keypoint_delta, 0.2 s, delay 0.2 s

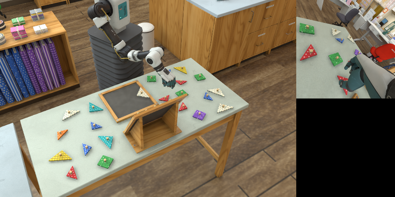R 107 1102 1316, -1 100 1, 90 1 -44, 22, tips 15 21 125, 15 73 126, 7 44 74, -10 40 66, -21 39 60. Base. Camera 1182, -2 68 74, 100 2 0

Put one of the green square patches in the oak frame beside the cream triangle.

R579512501506501496497501499t500500500i500500500m500500500r500500500l500500500 B500500500
